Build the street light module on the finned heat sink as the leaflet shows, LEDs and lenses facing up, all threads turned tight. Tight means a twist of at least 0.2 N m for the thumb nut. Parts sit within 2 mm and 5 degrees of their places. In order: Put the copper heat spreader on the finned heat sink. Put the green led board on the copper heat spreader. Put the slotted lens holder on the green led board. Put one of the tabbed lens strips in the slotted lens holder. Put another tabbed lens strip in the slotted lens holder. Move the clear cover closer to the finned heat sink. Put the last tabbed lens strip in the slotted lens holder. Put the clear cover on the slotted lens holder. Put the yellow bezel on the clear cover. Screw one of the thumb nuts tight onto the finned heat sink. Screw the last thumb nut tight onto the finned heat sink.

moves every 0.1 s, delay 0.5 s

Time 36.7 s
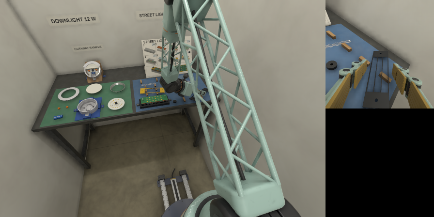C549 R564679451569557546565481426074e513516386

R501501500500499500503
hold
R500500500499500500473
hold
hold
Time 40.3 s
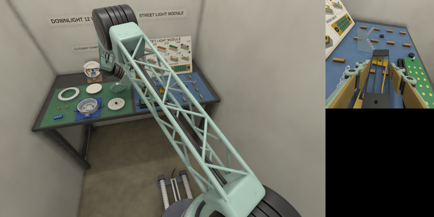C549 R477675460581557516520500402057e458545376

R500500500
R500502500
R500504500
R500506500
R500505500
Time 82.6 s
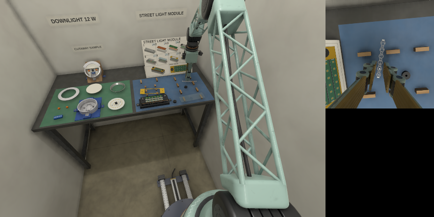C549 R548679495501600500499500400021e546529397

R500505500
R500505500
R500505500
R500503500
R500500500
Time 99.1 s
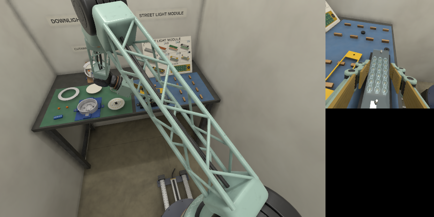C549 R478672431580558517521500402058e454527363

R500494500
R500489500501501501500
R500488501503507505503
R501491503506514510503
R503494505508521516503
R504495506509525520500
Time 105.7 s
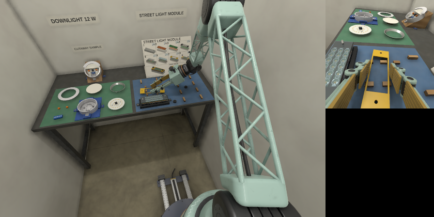C549 R479677461417556496494499600057e548531398

R507488457499492501500
R506495462498492501500
R505504471498493501500
R503510481499495500500
R502512491499497500500
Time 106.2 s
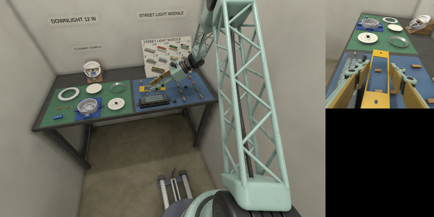C549 R481664448418557492489499599057e549516390

R501510497
hold
R499502500
hold
hold
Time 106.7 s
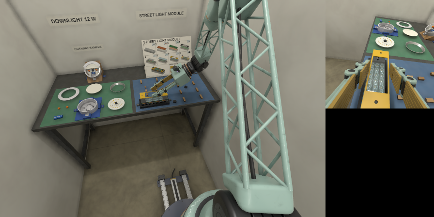C549 R484665432419556484480499598057e551515389

hold
hold
hold
R500501500
R500502500
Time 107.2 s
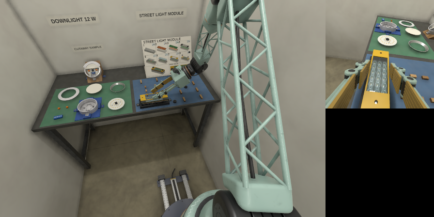C549 R484667432419556483479500598057e550516390

R500503500
R500504500
R500505500
R500506500
R500505500
R500504500
R500504500
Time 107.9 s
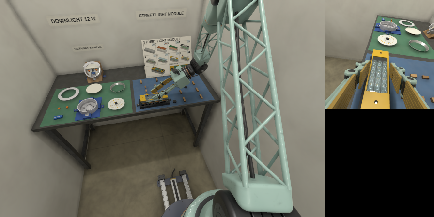C549 R484668432419556483479500598057e550517390

R500503500
hold
R500500500
hold
hold
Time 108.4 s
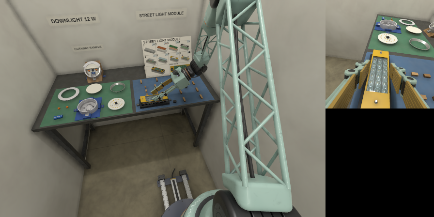C549 R484670432419556483479500598057e551519391

hold
hold
hold
R500501500
R500503500
R500503500
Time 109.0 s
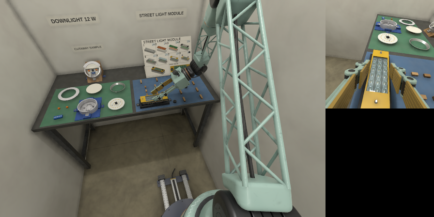C549 R484670432419556483479500598057e550519391

hold
hold
R500500500500500500500
hold
hold
hold
R500500500500500500516
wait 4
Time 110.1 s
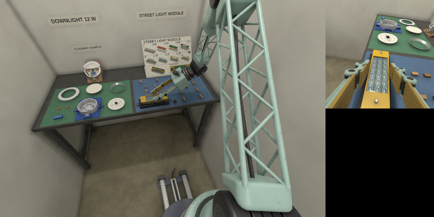C549 R484671432419556483479500598057e551519391

hold
R500495500
R501489501500499499466
R506485504501494495500
R512484509502489491500
R523488516504483487500
R534493523507478484500
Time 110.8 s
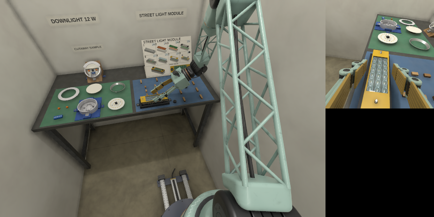C549 R484671432419556483479500598074e551519391

R542498530509475482500
R545502532511474481500
R546505533512474482500
R545507532514475484500
R546510533516476485500
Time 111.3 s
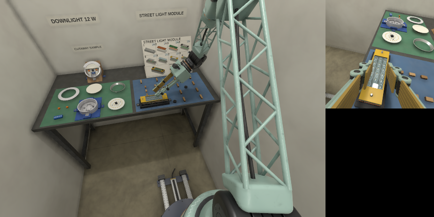C549 R491664437432567472461499592040e547514388

R545511532517476486500
R544512532518476487500
R543513531519476489500
R538513528518478491500
R532513524517481492500
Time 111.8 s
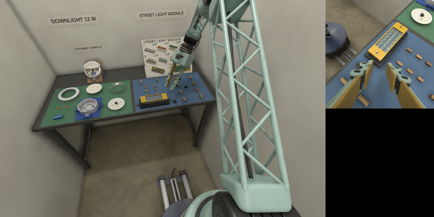C549 R515665454469589466424498565040e543517390

R524513518514484494500
R518511512512488496500
R511511507508493497500
R504509503
R501507502
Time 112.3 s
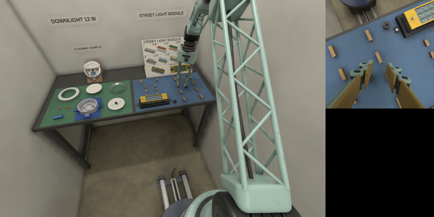C549 R537672470494599487404498528040e543514388

hold
hold
hold
hold
R500504499
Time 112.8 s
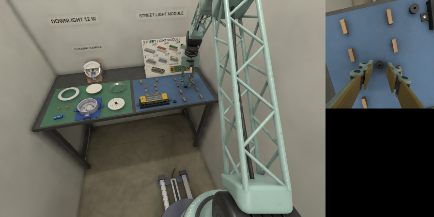C549 R543677474500600500401500513040e544513388

R500508499
R500511500
R500510500
R500508500
R500505500
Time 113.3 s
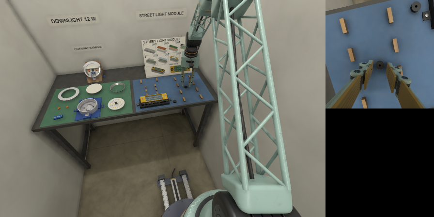C549 R543678474500600500401500514040e544513388

hold
hold
R500500500500500500477
hold
hold
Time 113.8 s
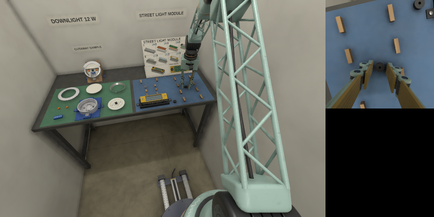C549 R543683474500600500401500514040e544516389

hold
hold
hold
hold
R500500500500500500490
hold
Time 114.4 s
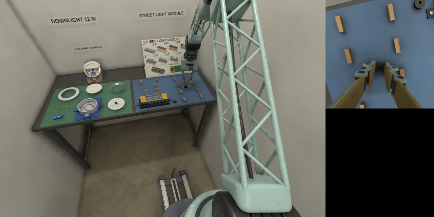C549 R543683474500600500401500514025e544516390

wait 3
R500494500
R500488500
R499482499500499500500
R498481499500496500500
R496484496499487500500
R493489493499477500500
R490491490499471500500
R488489488500468500500
R486491486500467500500
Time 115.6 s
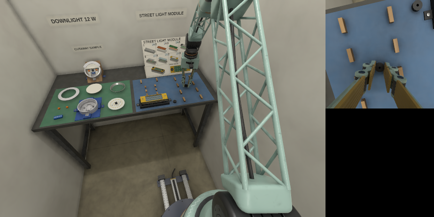C549 R543677474500600501401500512024e544512387

R485493486499467500500
R485493485499467500500
R485493485499467500500
R484494484499467501500
R484493484499467501500
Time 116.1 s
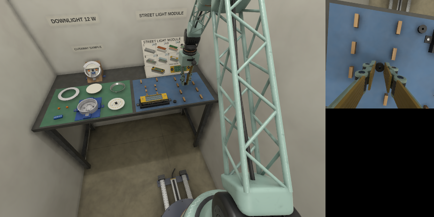C549 R538671469500600501406500465024e541505382

R484494483499467500500
R483495484499468500500
R483495484499467500500
R484495484499467500500
R484495483499467501500
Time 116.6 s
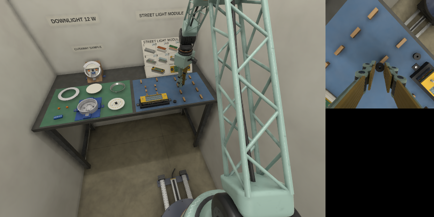C549 R530667461500600501444501417024e536498377

R483495483499467501500
R483496484499467500500
R484497484499467500500
R484498484499467500500
R484497483499467501500
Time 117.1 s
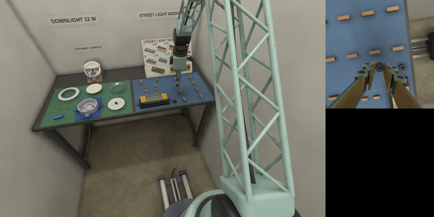C549 R521665452500600501503501400024e530493372

R484497483499467501500
R484498484499467501500
R484500485499467500500
R485500486499467500500
R487501486499469500500
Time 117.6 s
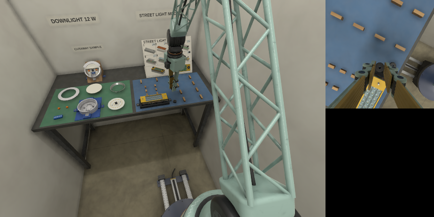C549 R512663443500600500561500421024e525488367

R488502488500472501500
R491505492500478501500
R494507494499484501500
R497509497499492500500
R499508499
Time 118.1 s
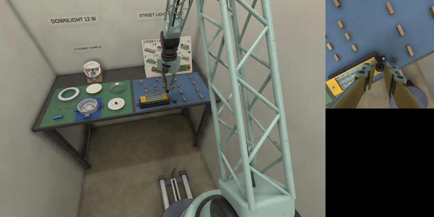C549 R504662435501600500596499471024e519486363

R500505500500500500500
R500502500
hold
hold
hold
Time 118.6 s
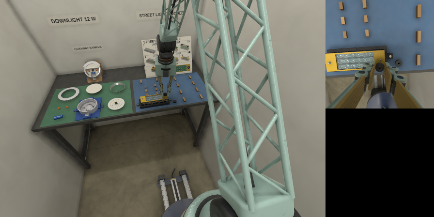C549 R501666432500600499600500501024e517487364

R500500501
R500500503
R500500505
R500500506
R500501505501499500500
R500500505
R500500504
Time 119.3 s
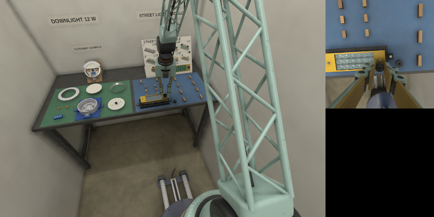C549 R500667432500600499600500501024e517487364

R500501503
R500503502
R500504501
R500505500
R500506500
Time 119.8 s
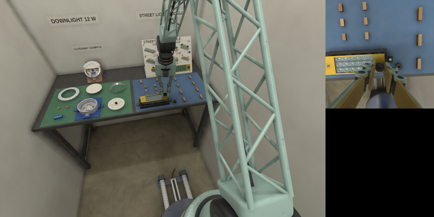C549 R500667435500600500600500502024e517488365

R500504500
hold
R500500500
hold
hold
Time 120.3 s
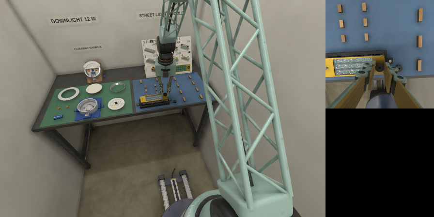C549 R500669435500600500600500502024e517490366

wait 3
R500500500499517500500
R500500500499534500500
R500500500500540499500
R500500500501540499500
R500500500500540500500
R500500500499540501500
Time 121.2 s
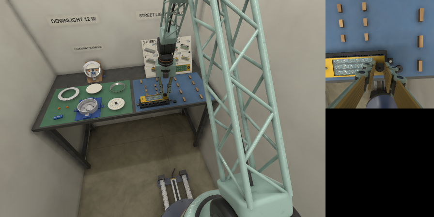C549 R500669435500600500600500500024e517490367

R500500500499540500500
R500500500500540499500
R500500500500540499500
R501500500500540501500
R501500500500540501500
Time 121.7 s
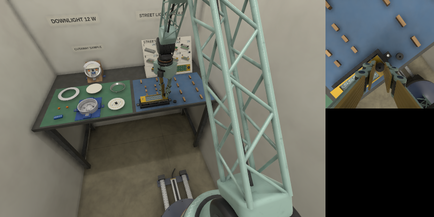C549 R500669435500600500573500432024e517490367

R501500500500540500500
R500500500500540499500
R500500499500540499500
R500500499500540500500
R501500499500540500500
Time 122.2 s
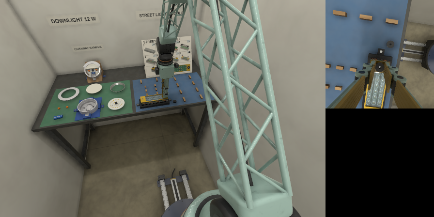C549 R500669435499600500507500400024e518490367

R501500499499540500500
R500500499499541500500
R500500499500541500500
R500500499500540500500
R500500499500540500500
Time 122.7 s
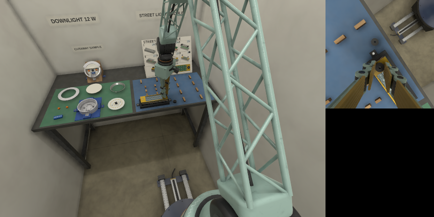C549 R500669435500600500437500422024e517490367

R500500499499540500500
R500500499500540500500
R500500499500540500500
R500500499500540500500
R500500499499540500500
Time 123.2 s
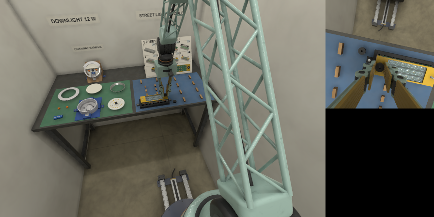C549 R500669436500600500401500486024e517490367

R500500499499541500500
R499500499500541500500
R499500499500540500500
R499500499500540500500
R500500499500540501500
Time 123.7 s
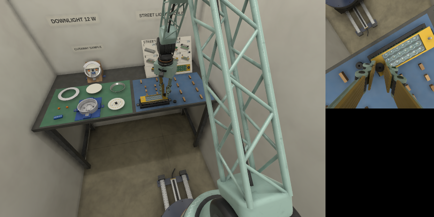C549 R501669436500600500418500557024e517490367

R499500499500540501500
R499500500500540500500
R499500500500540500500
R499500500500540500500
R500500500500541501500
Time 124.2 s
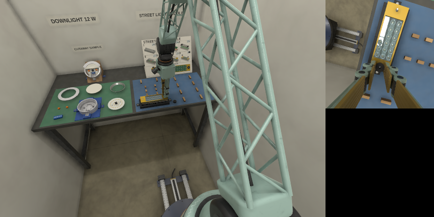C549 R501669435501600500480500598024e517490367

R500500500500540500500
R500500500500537500500
R499500500500534500510
R500500500500523500500
R500500500500509500500
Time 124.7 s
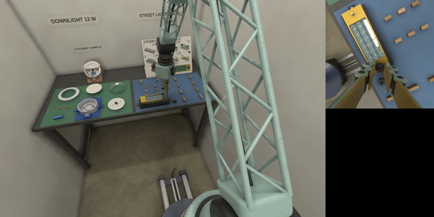C549 R500669435501600500552500585024e517490367

hold
hold
R500500500500486500500
R500500500500470500500
R500500500500461500500
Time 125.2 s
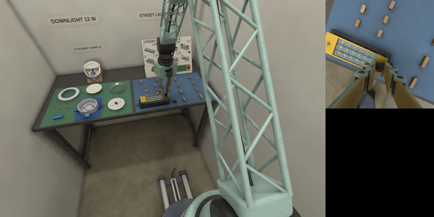C549 R500669435500600500590500544032e517490367

R500500500500460500500
R500500500500460500500
R500500500500460500500
R500500500500460500500
R500500500500460500500
